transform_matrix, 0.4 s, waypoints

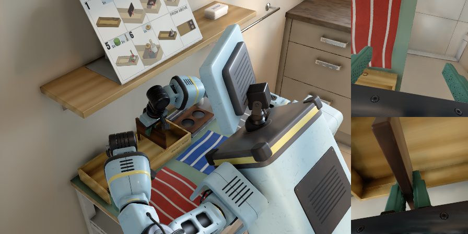R 593 94 108, 32 1 -95, -1 100 1, 12. L 328 407 194, 0 0 -100, 0 100 0, 110. Base. Camera -299 819 1052, 57 -56 -61, -72 -69 -4
right matrix: -0.947 -0.006 0.322 0.593 -0.003 1.000 0.010 0.094 -0.323 0.009 -0.947 0.108; gripper: 0.012
left matrix: -1.000 0.000 0.000 0.328 0.000 1.000 0.000 0.407 0.000 0.000 -1.000 0.194; gripper: 0.110
base: 0.000 0.000 0.000

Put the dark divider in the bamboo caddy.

right matrix: -0.944 0.003 0.331 0.594 0.006 1.000 0.009 0.096 -0.331 0.010 -0.944 0.104; gripper: 0.006
